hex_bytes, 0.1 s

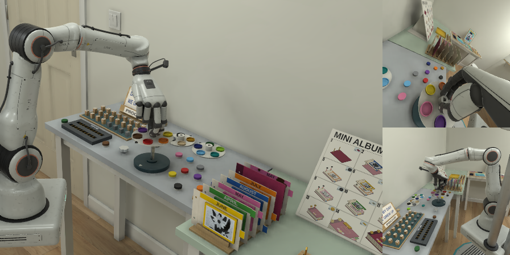R -86 648 1433, -1 100 -1, 47 0 -88, 17, tips 22 48 177, 34 85 178, 9 87 178, -15 60 80, -31 60 72. Base. Camera 1595, 3 40 91, 100 -8 0

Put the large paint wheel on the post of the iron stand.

80B7FD81D800800800FB7800800800800800800800800800800800800800800800800800800
